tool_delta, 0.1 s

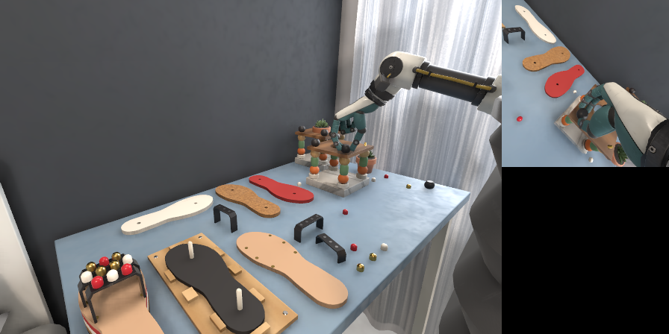R 258 198 710, 0 100 -1, -81 0 58, 17, tips 13 32 124, 24 64 125, 6 64 124, -10 40 60, -21 40 54. Base. Camera 346, -1 33 94, 100 4 0

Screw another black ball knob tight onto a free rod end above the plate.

R500501500500499555485t505513496i498493498m500494498r500501499l500500499 B500500500
